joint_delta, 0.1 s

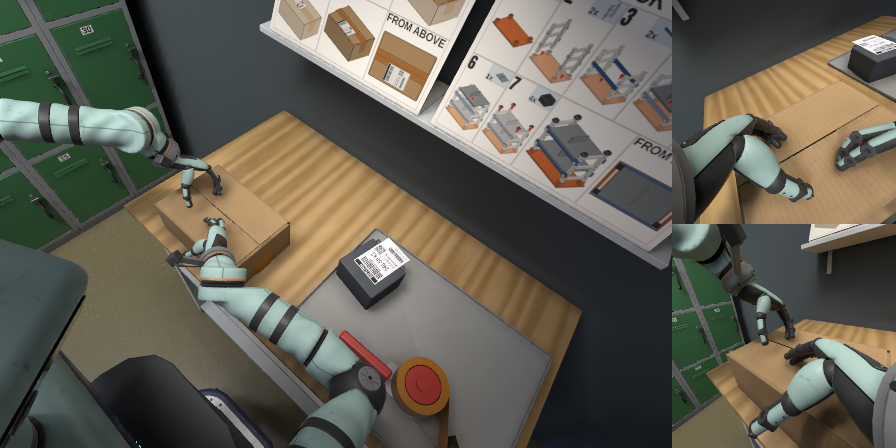R joints 75 15 -70 106 40 -59 127, 378 234 119, -23 74 -63, 94 33 4, 81, tips 13 -10 103, 18 90 104, 3 90 105. L joints 67 99 -65 116 117 -53 55, 460 306 131, -24 -42 -88, -97 2 26, 63, tips 13 -1 105, 18 -78 105, 3 -75 105. Torso joints 212. Base. Camera 214 -205 793, 50 30 -82, 64 -76 11

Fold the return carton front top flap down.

R502502499499527485509492t500500500i500500501m487488500 L501496499495503495500501t500500500i500500500m499499500 B500500500
